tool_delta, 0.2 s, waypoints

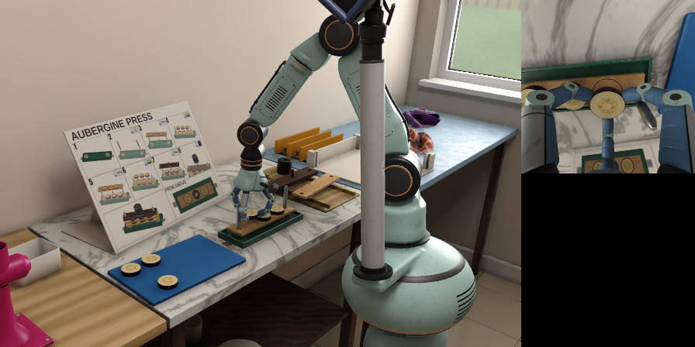R -2 670 1416, 0 100 0, -97 0 -24, 46, tips 0 -32 134, 26 15 134, -27 15 134. Base. Camera 721, 2 36 93, 100 -5 0

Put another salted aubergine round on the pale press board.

R501501513500500500485t500502500i498499500m503499499 B500500500
